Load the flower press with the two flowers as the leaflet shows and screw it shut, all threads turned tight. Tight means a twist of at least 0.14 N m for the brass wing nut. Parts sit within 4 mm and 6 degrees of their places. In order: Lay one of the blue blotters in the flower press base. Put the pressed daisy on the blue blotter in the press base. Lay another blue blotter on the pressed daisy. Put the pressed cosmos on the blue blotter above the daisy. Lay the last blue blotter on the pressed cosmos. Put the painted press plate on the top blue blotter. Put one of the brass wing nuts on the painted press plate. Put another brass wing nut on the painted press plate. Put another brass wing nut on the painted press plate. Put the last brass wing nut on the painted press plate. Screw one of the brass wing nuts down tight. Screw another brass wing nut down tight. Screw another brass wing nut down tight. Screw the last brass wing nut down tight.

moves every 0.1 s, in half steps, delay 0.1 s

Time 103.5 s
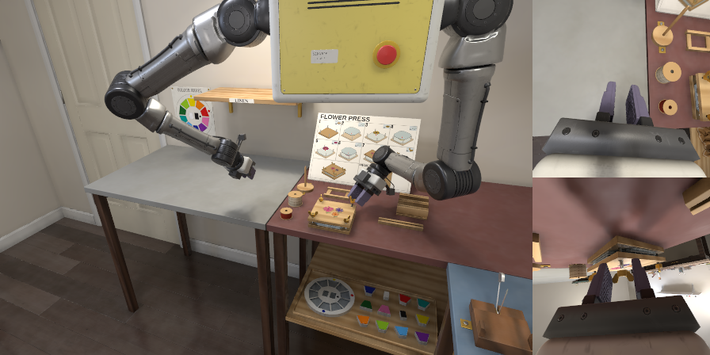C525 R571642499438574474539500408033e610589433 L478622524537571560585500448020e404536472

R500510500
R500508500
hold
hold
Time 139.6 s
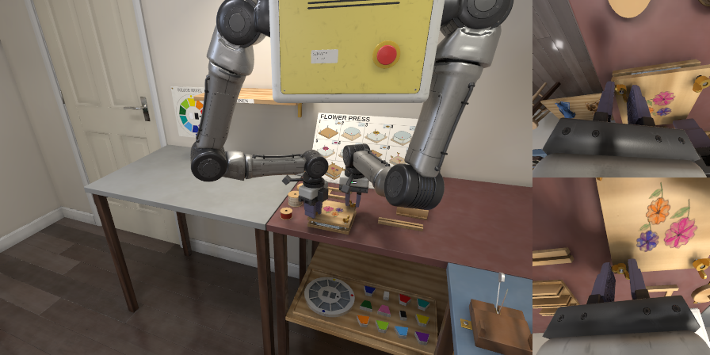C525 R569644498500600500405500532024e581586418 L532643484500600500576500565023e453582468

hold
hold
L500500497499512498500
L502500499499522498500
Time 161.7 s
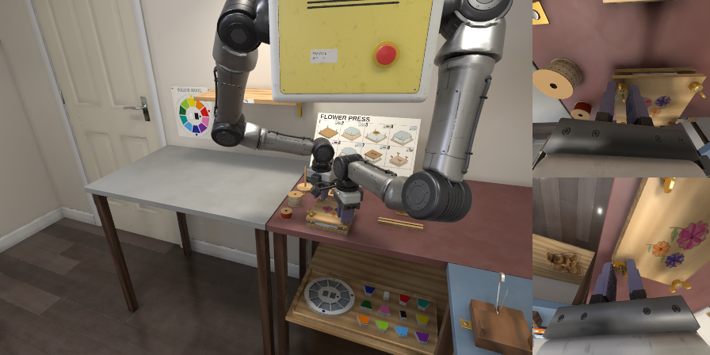C525 R557641473500600500467500594020e591583399 L543641510500600500590500457020e465573501

R498492501500372500500e604522555 L499492498500372500500
R498498501500372500500e598516563 L500498500500374500500
R500502500498372501500 L501502502500374500500
R500500500498374501500 L500502500501374502500
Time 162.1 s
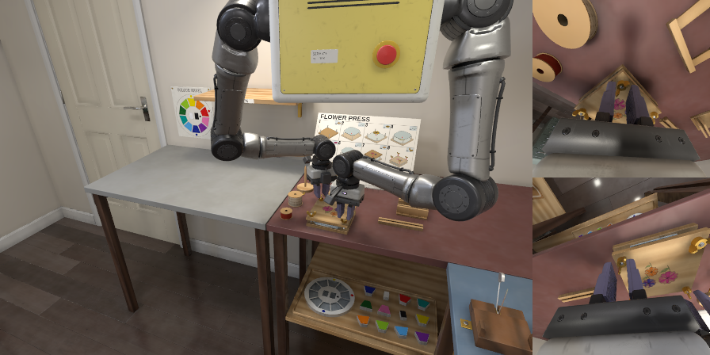C525 R557640473501600500405500532020e611587412 L543640510500600500590500544020e465580487

R498500501498374501500 L500500500501374502500
R500500500500374500500 L500500500500374500500e530528418
R500500500500374500500 L500500500500374500500
R500500500498374501500 L500500497500374500500
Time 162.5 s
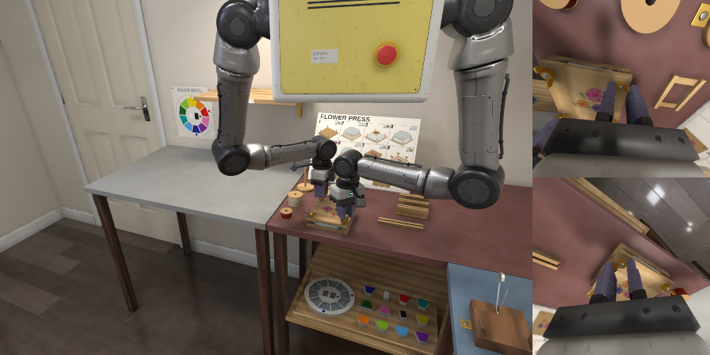C525 R557640473500600500416501446020e624586428 L543640510500600500521500598020e471586471

R500500500498374501500e552482587 L502500499500374500500
R501502502498374501500 L501502502500374500500
R500508500500374500500 L501510502500374503500
R500516500500390500500 L500516500500390503500
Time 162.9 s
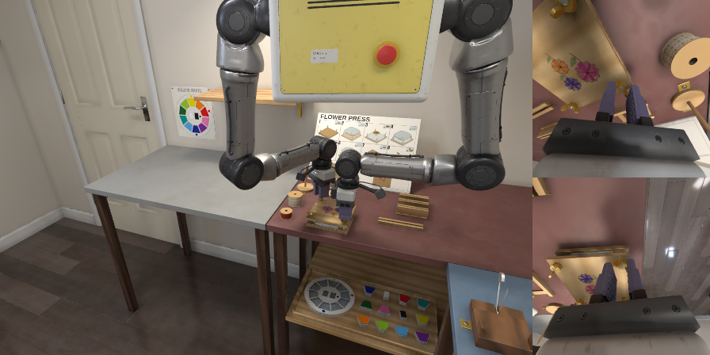C525 R557640473500600500490500401020e633582446 L543640510501600500437501578020e482589455

R500516500498474501500 L499516498500472500500
R498510501498564501500 L500510500502564499500
R495504497501616502500 L496504501503616500500
R497502500500628500500 L498502501500628500500
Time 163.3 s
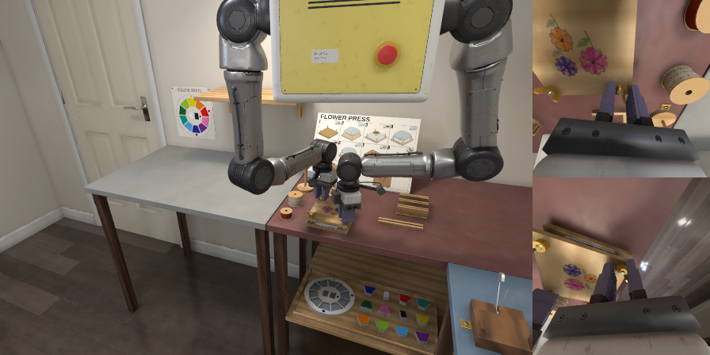C525 R557643473500600499492499400020e631583441 L543643510500600500435500576020e480589459

R501500502500628500500 L502500499500628500500
R501500504500628500500 L500500500499628498500
R501500502502626499500e447512424 L502500499499628498500
R502500499499626498500 L500500500500626500500
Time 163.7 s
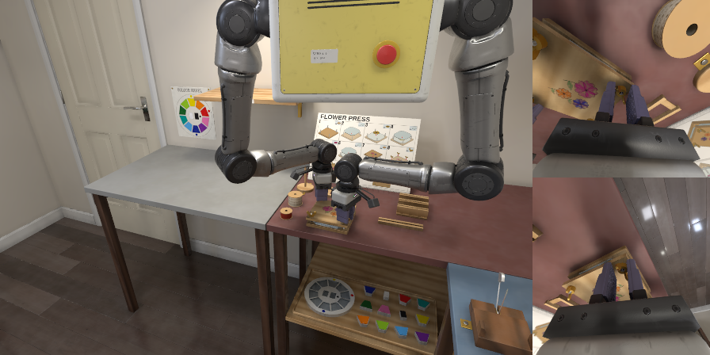C525 R557643473499600500416499446020e622587424 L543643510500600500520500598020e470585476

R500500500500626500500 L502500499500626500500
R500500500500626500500 L499500498500626500500
R500500500500626497500e418494433 L500500500500626500500
R500500500499626498500 L500500500500626500500e494468563
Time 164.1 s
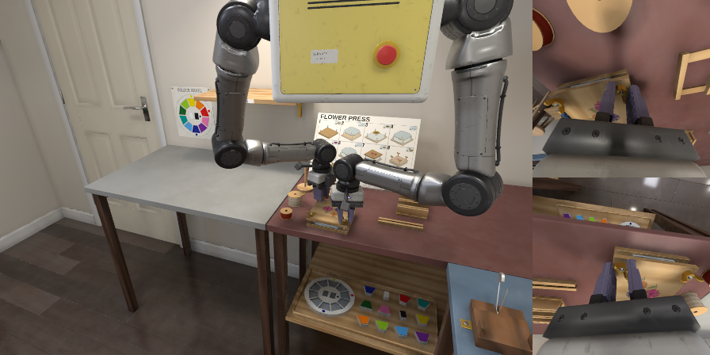C525 R557643473499600500405499531020e606587409 L543643510500600500589500545021e466579491

R500500500500626500500 L500500500500626500500
R500500500500626500500 L500500500499626498500
R500500500500626500500e392474459 L501498502500626500500
R498500501502618499500 L501498502500618500500
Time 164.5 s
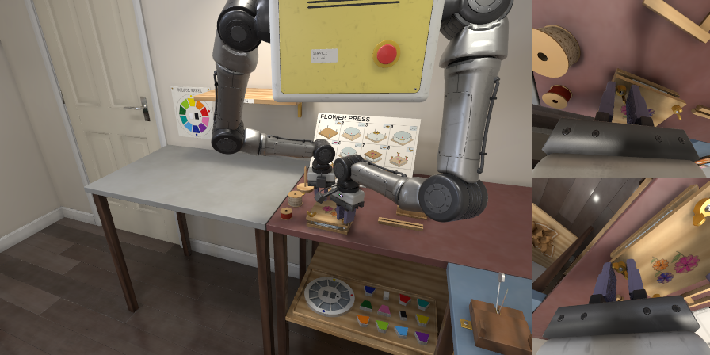C525 R557643473499600499465500594020e586582398 L543643510500600500591500459021e465572504

R498500501502576499500 L501498502500578500500
R498500501500530500500
L500500500500506500500
hold
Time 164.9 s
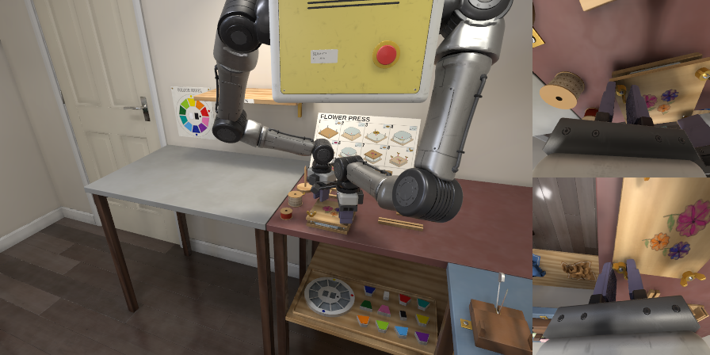C525 R557643473499600500510500599020e577579396 L543643510500600500563500423020e466569509

hold
R500492503502450499500e549516510 L503492500500450500500
R500484503502400499500e593528522 L503486500500400500500
R503484500500374500500e612530535 L502484499500374500500
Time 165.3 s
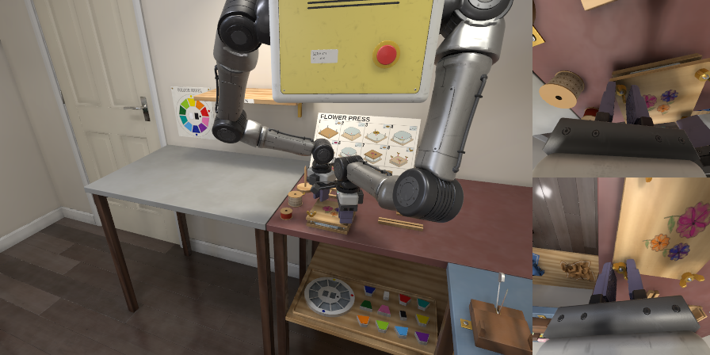C525 R557642473500600500488500599020e586582398 L543642510500600500579500438020e465571505

R499488498498372501500e608526544 L499488498500372500500
R497492500500372500500e603520554 L497494500500372500500
R500496500500374500500e598516561 L500498500498374501500
R502500499498374501500 L503500500498374501500e512536426
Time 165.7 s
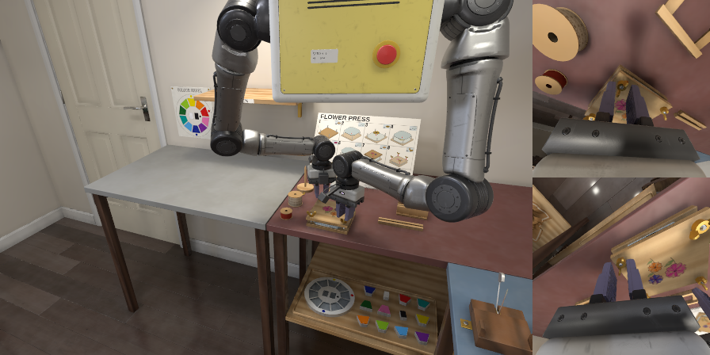C525 R557640473500600501415500552020e607586409 L543640510500600500597500523020e465578492

R501502502498374501500 L501500502501374502500
R500500500500374500500 L500500500501374502500
R500500500500374500500 L500500500501374502500
R500500500498374501500 L500502500500374500500
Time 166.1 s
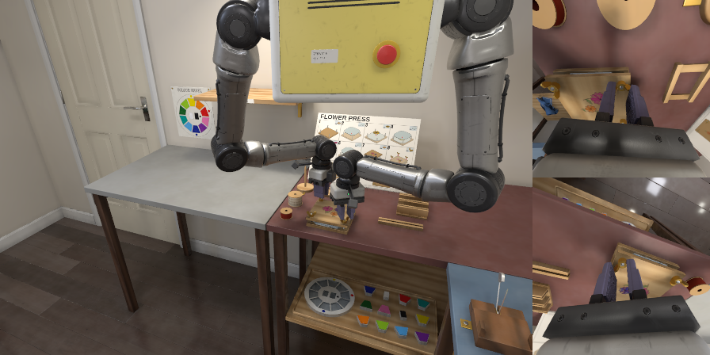C525 R557640473500600500406500466020e622587424 L543640510500600500542500591020e469585476

R500500500498374501500 L502502499500374500500
R500500500500374500500 L500500500500374500500
R500502500500374500500 L502500499501374502500
R500510500498374501500 L500508500501374502500e564510418
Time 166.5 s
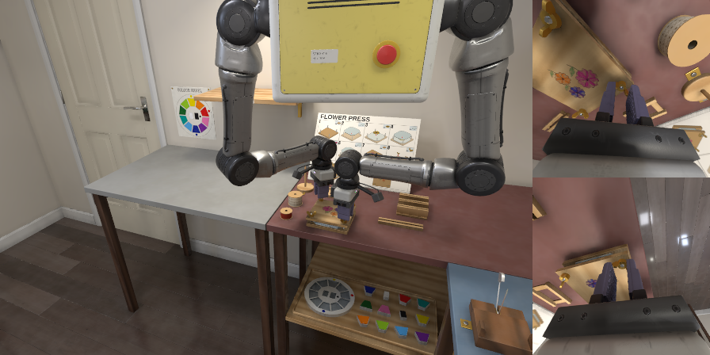C525 R557640473500600500468500405020e631583441 L543640510501600500456501590020e478588460

R500516500498390501500 L500518500500390500500
R500514500500472500500 L500518500500474500500
R498510501500564500500e486512462 L500510500501566502500
R496506498498616501500 L497504503501616502500
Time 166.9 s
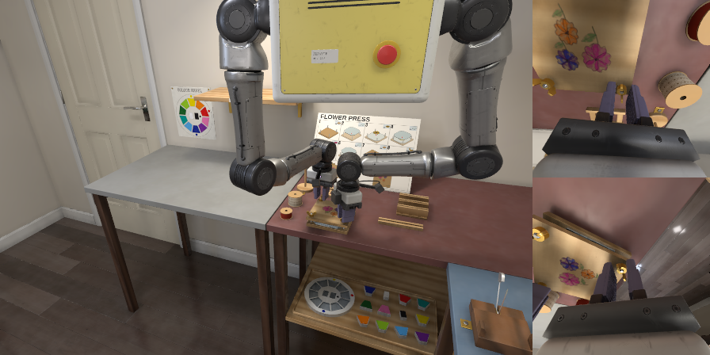C525 R557643473500600500513500401020e632582445 L543643510500600500421500561020e482589456

R497502500500628500500 L498502501500626500500
R500500500500628500500 L502500499499628498500
R501500502500628500500 L500500500499628498500
R501500502502626499500 L500500500499628498500
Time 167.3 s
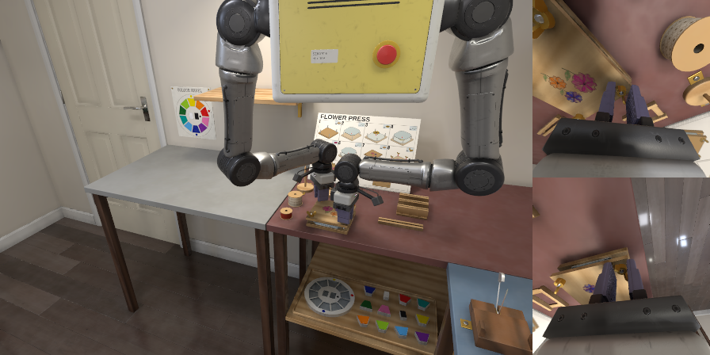C525 R557643473499600499431499428020e624586428 L543643510500600500498500600021e472586472

R501500502500626497500 L502500499500626500500
R501500502500626500500e433504429 L502500499500626500500
R500500500500626500500 L500500500500626500500
R502500499500626500500 L500500500499626498500
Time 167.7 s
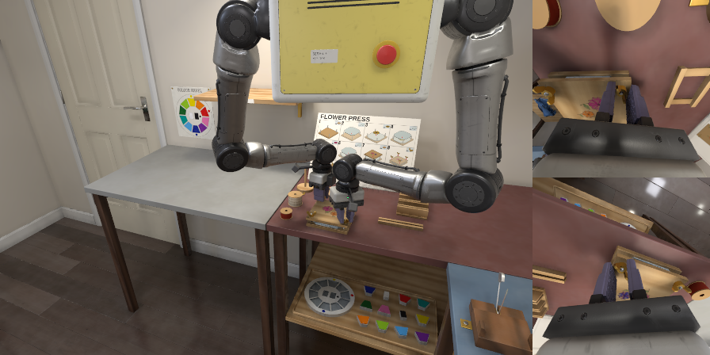C525 R557643473499600500400499509020e611587412 L543643510500600500577500564021e466580488

R499500498500626500500e411488437 L500498500499626498500
R502500499500626497500 L500498500500626500500
R500500500499626498500 L500500500500626500500e502466557
R500500500500626500500 L500500500500626500500
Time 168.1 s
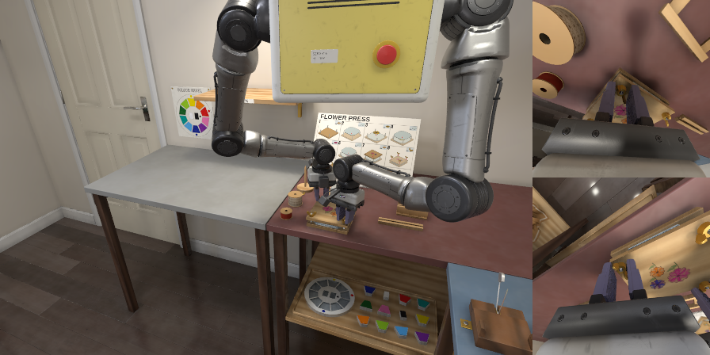C525 R557643473500600500445500584020e591584400 L543643510500600500598500480021e465573501

R500498500500610500500e407474472 L500498500500610500500
R498492501500526500500 L501492502500528500500
R500484503502434499500 L501486502500436500500
R501484502502384499500e603528533 L503484500500384500500
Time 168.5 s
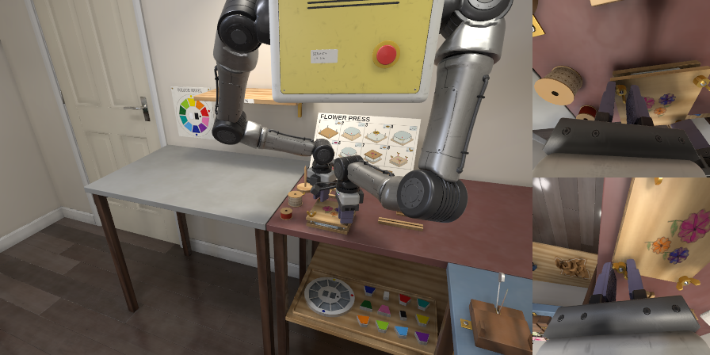C525 R557642473499600500487500599020e585582398 L543642510500600500579500439020e465571505

R500488500500374500500e612526546 L502488499500372500500
R500492500498372501500e607520555 L500492500500372500500
R500498500498372501500e598514561 L500498500500374500500
R500500500500372500500 L500500500500374500500
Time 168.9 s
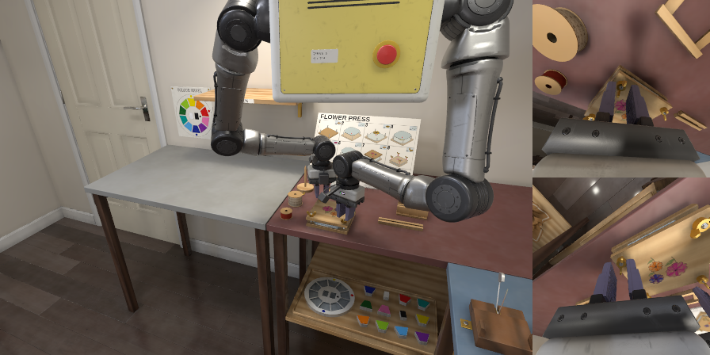C525 R557640473500600500415500553020e606586409 L543640510500600500597500523020e465578492

R500500500501374502500 L500500500500374500500
R500500500498374501500 L500500500501374502500e521532421
R500502500498374501500 L500500500501374502500
R500500500500374500500 L502502499500374500500
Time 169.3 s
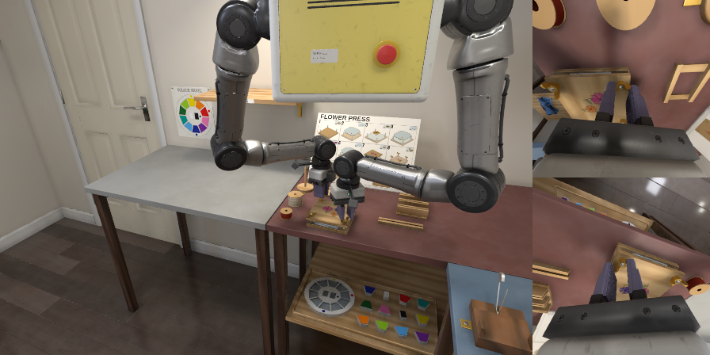C525 R557640473500600500406500466020e622586424 L543640510500600500543500590020e469584476

R500500500500374500500 L500500500500374500500
R498500501500374500500e551482589 L500500500498374501500
R500502500498374501500 L502502499500374500500
R501508502498374501500 L500510500501374502500
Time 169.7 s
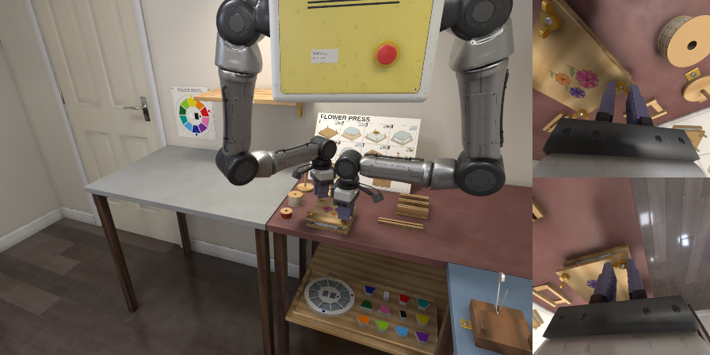C525 R557640473500600500468500405020e631583441 L543640510500600499456501590020e478588461

R500516500500382500500 L499516498501382502500
R500512500500424500500 L500512500501424502500
R498504501500468500500 L500506500500468500500
hold
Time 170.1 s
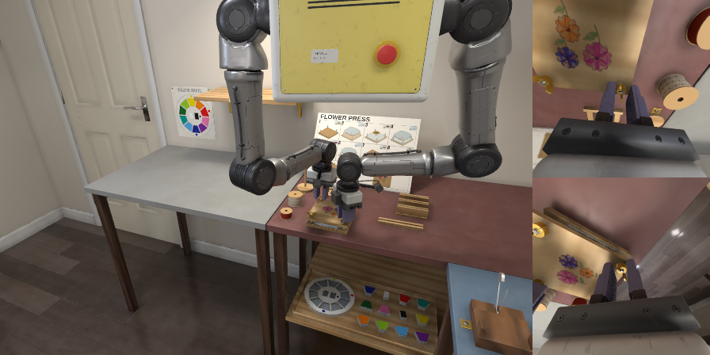C525 R557643473500600500534500406020e634580452 L543643510500600500409500542020e487589451

hold
R500500500
hold
L501498502
hold
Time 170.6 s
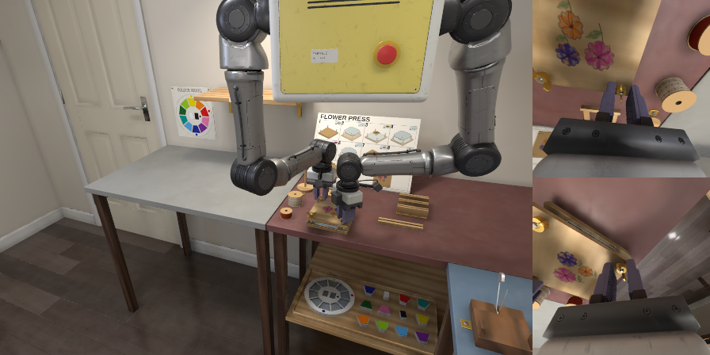C525 R557643473500600500535500406020e634580452 L543643510500600500409500542020e487589451

hold
hold
R500504500500544500500 L502504499500546500500
R500506500500588500500 L500506500500592500500
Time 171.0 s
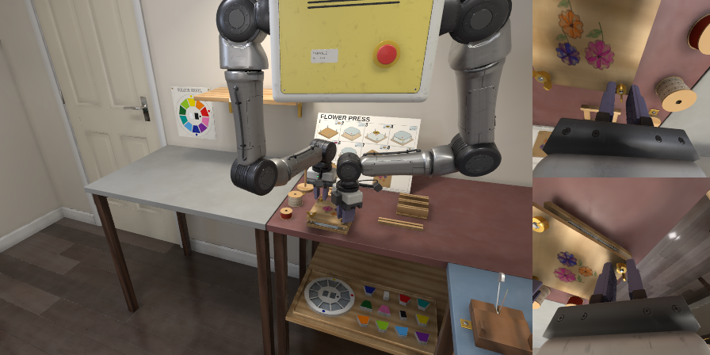C525 R557643473500600500533500406020e634581450 L543642510500600500410500543020e485589453

R497506497498610501500 L496504501500614500500
R497500500500610500500 L499502498500616500500
R501500502500610500500 L502500499500616500500
R501500502500610500500 L500500500500614500500
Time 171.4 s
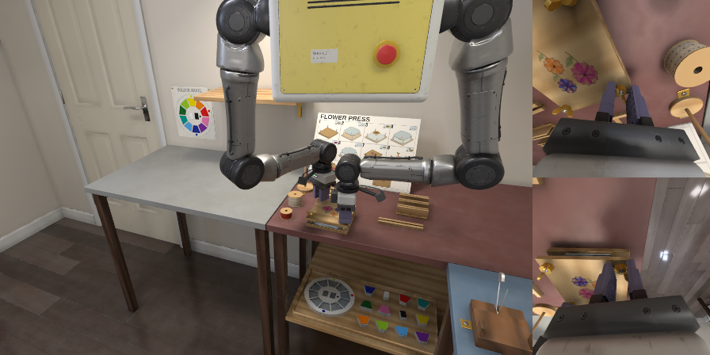C525 R557643473500600499458499409020e628585435 L543643510500600500468500595021e474587467

R501500502500612500500 L500500500499614498500
R500500500502610499500e453510434 L502500499499614498500
R500500500502610499500 L500500500500616500500
R501500502500610500500 L500500500500616500500
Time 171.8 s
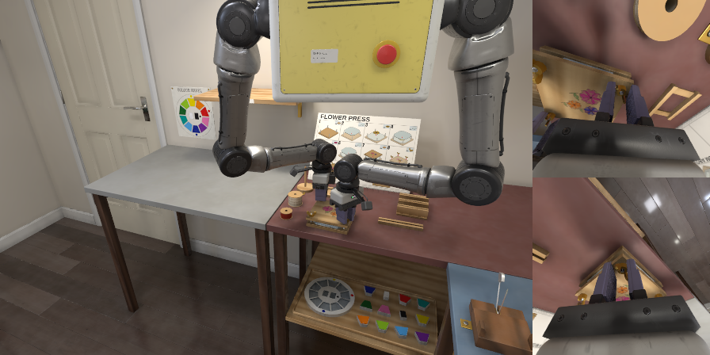C525 R557643473500600500406500465020e619587420 L543643510500600500547500588020e468583482

R500500500500612500500 L500500500500616500500
R500500500499610498500 L500500500500614500500
R502500499499610498500e426492445 L500500500500614500500e496472556
R503500500500610500500 L501500502499616498500
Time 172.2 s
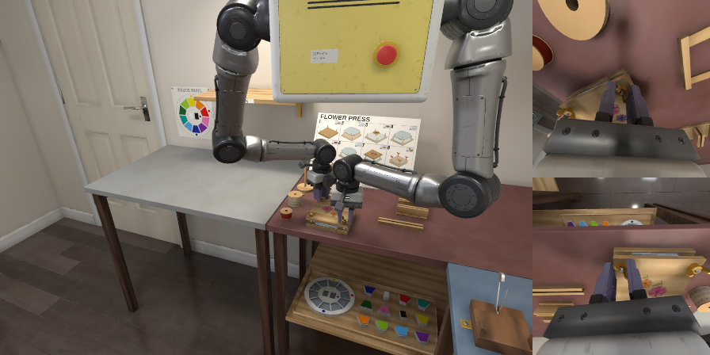C525 R557643473499600499409500542020e604586407 L543643510500600500597500526021e465577495

R502500499502610499500 L501500502499616498500
R500500500500610500500e411480458 L501498502500614500500
R500500500500610500500 L501498502500614500500
R500500500500604500500 L501498502500608500500
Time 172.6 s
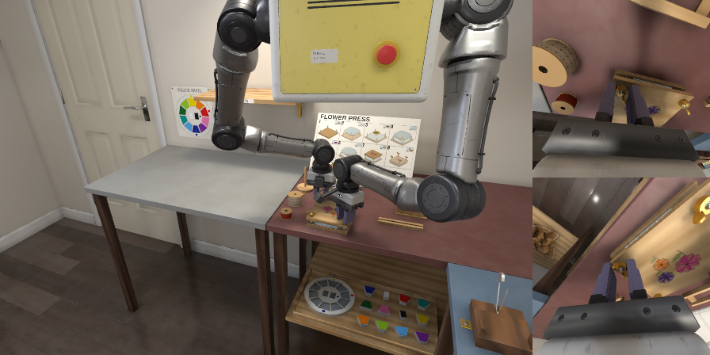C525 R557643473499600500466500594022e586582398 L543643510500600500585500447022e466570506

R498500501499568498500e443482486 L497500500500570500500
L497500500500530500500
hold
L499500498500500500495
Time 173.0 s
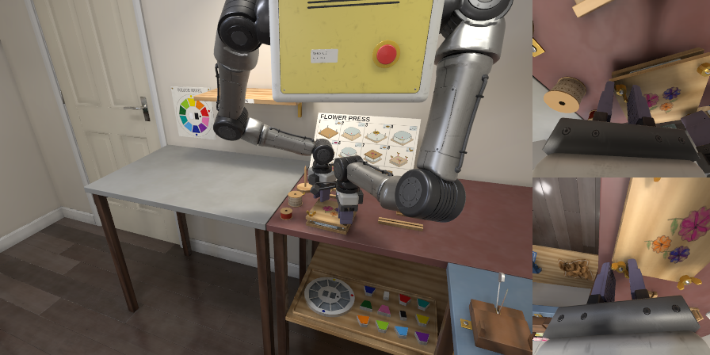C525 R557644473500600499505501600023e579580396 L543643510500600500556500417024e467567511

hold
hold
R501500502502512499500 L500500500498512501500
R501500502502522499500 L500500500498522501500
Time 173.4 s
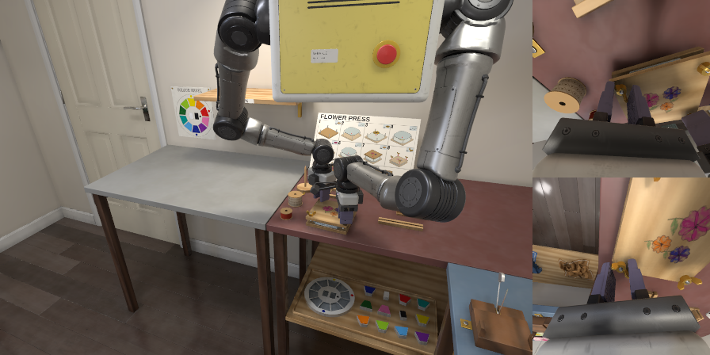C525 R557644473500600499507501600024e578580396 L543643510500600500554500416024e467567511

R501500502502518499500 L500500500500518500500
R503500503500508500504
hold
hold
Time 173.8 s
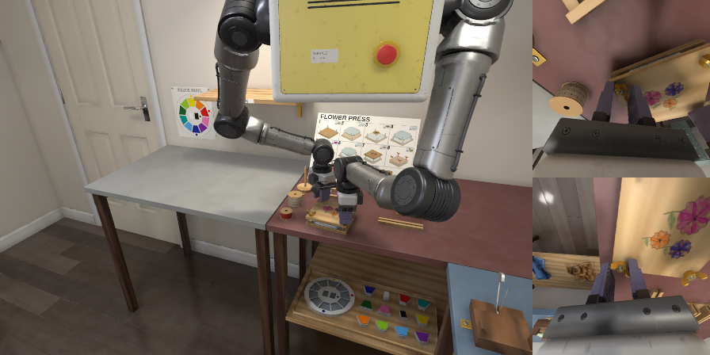C525 R557644472500600499515501599025e576579396 L543643510500600499548499412025e467566512

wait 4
R500500500500500500500 L500500500500500500500
hold
hold
hold
R500500503503454500510 L500500500501454502510
R501496504503410500503 L499498498501412502503
R505484503502412499500e581524520 L499488496500416500500
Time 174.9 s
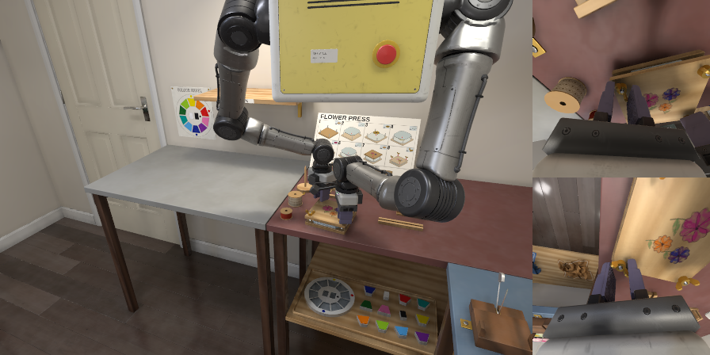C525 R557643473500600500485500599019e583581397 L543643510500600500572500430026e467569508

R502468496500440500540 L497472500500446500534
R501440483498464501540 L494446505500466500500
R504416465498480501540 L492426509500476500500
R507406444500490500540 L486412515
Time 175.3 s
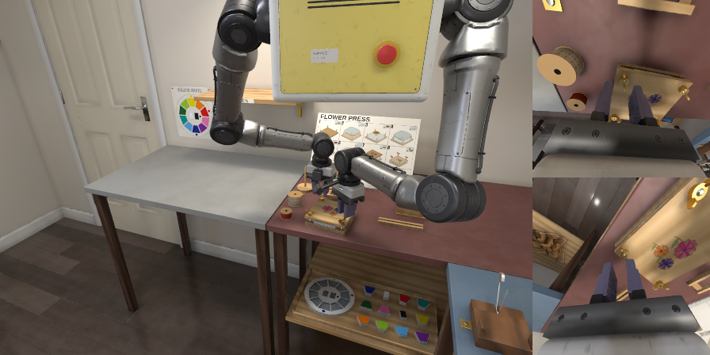C525 R558632470500600500455500589020e592582395 L542633511500600500589500455030e463569507

R507414432500498500540e516474436 L479410518
R509436437 L479426518
R508458451 L483450514498500501500
R505480472 L491474508
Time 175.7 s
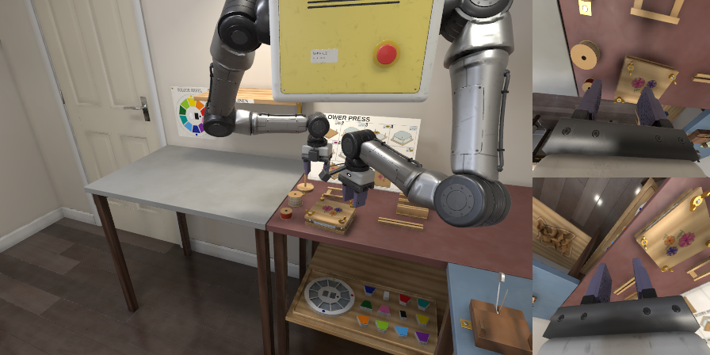C525 R559618458499600500454499589045e595577384 L538618514500600500590500457060e457563511

hold
hold
hold
hold
hold
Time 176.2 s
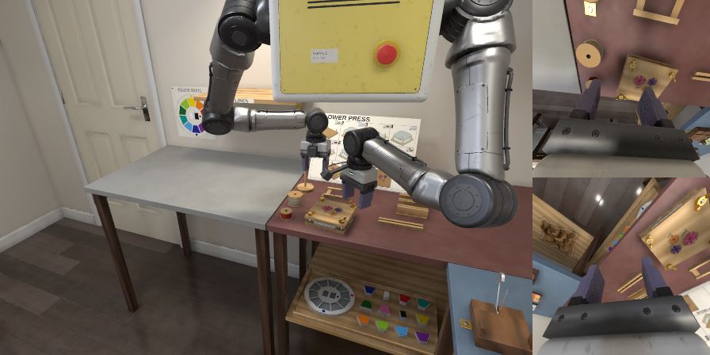C525 R560617456500600500454500589060e595576383 L538617514500600499590500457060e457563512

hold
hold
hold
L500502500
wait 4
